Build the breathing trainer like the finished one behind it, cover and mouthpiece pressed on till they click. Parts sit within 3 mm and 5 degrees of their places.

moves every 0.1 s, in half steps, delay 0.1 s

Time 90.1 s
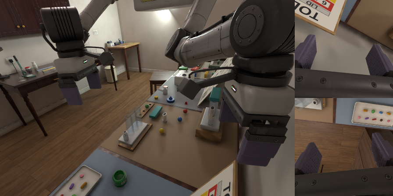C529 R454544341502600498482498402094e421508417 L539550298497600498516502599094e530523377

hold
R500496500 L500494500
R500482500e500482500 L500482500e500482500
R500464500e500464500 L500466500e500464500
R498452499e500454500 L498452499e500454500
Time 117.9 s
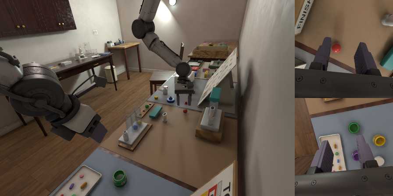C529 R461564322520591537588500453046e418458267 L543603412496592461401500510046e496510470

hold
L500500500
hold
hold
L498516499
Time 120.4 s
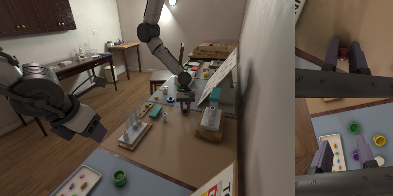C529 R461564322520591537588500453046e418458267 L544615412496592461400500510023e501514466

L486456491500504500500
L461444478499508502500
L437442463497514500500e453474510
L423442454497518500500
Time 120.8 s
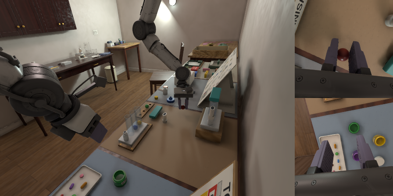C529 R461564322520591537588500453046e418458267 L536604408494592461401500516023e493509468

L420444452496520502500
L419446451496520502500
L419446451499520502500
L418446452499520502500
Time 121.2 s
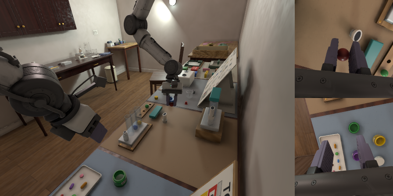C529 R461564322519591537588500453046e418458267 L519592398487591461405500530023e481502466

L419446451496520502500
L419448453496520502500e461470488
L418450452497520500500e462470486
L413460448499520502500e464474478
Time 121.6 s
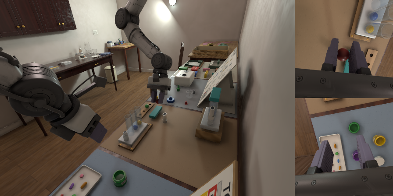C529 R461564322520591537588500453046e418458267 L501581388481590461410500544023e472496464

L410472446499520502500
L410490446496520502500
L410506448496520502500
L419516453497518500500e497506469
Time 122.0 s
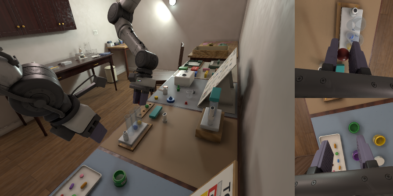C529 R461564322519591537588500453046e418458267 L482578376474589463418500557023e466492456

L434520461499514502500e515522482
L460528477499510502500e523526491
L482532490e519522493
L494520498
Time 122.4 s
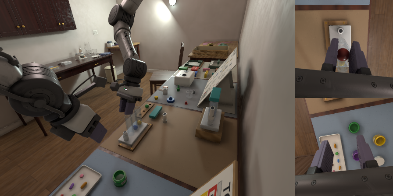C529 R461564322520591537588500453046e418458267 L472584370471589464423500563023e469497453

L499506502
hold
hold
L500500500500500500531
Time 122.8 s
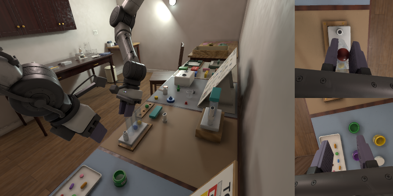C529 R461564322520591537588500453046e418458267 L472584370471589464423500563023e470497453

hold
hold
hold
hold
hold
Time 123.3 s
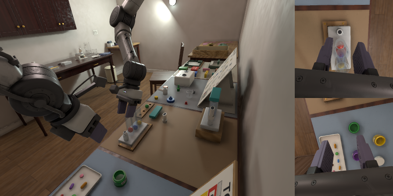C529 R461564322520591537588500453046e418458267 L472584370471589464423500563049e470497453

hold
hold
L502498501
L508484509
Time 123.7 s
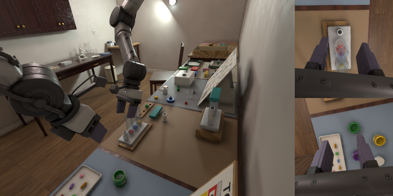C529 R461564322520591537588500453046e418458267 L472584370471589464422500563054e470497453

L516468524501498498500
L533466548501494498500
L547476568503490500500
L556500580503488500500e522494568
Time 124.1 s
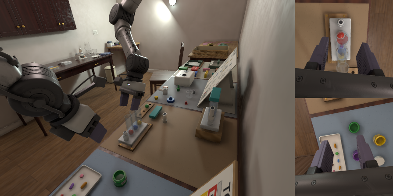C529 R461564322520591537588500453046e418458267 L480578382473589464419500559054e469493462

L556526580501488498500
L555548575501488498500
L550558571501488498500
L549562569501490498500
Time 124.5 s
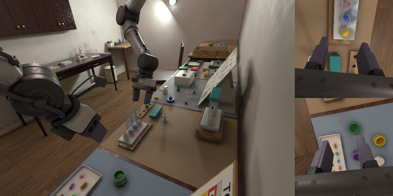C529 R461564322520591537588500453046e418458267 L490586396477590463415500553054e476495473

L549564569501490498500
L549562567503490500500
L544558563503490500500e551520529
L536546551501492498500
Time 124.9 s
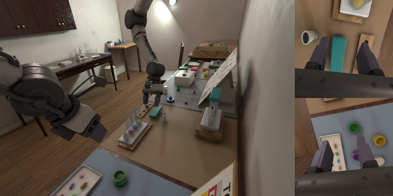C529 R461564322520591537588500453046e418458267 L500599410480590462411500546054e487499480

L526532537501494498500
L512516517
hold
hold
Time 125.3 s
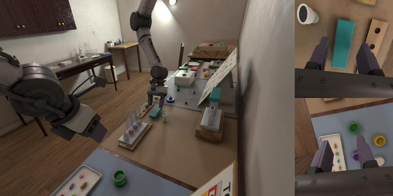C529 R461564322520591537588500453046e418458267 L504604415482591462410500544054e491501482

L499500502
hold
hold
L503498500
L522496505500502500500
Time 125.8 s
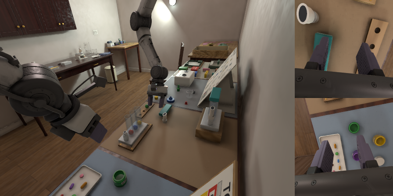C529 R461564322520591537588500453046e418458267 L504604415482591462410500544054e491500482

L547494513500504500500
L567502517500506500500
L565516515500506500500
L542532509
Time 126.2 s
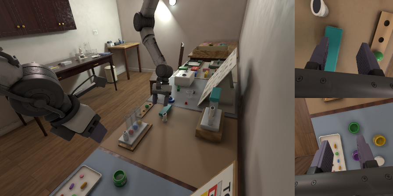C529 R461564322520591537588500453046e418458267 L514604418480591463412500547054e500503486

L515544504500502500500
L500548500
L498542499
L500524500
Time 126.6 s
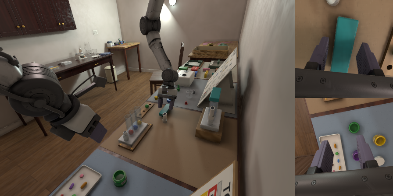C529 R461564322520591537588500453046e418458267 L518614418480591463412500548054e505508482

L500508500
hold
hold
L500500500500500500473
hold
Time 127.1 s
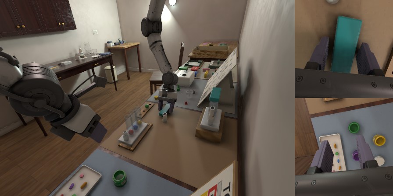C529 R461564322520591537588500453046e418458267 L517615418480591463412500548054e506508481

hold
hold
hold
hold
hold
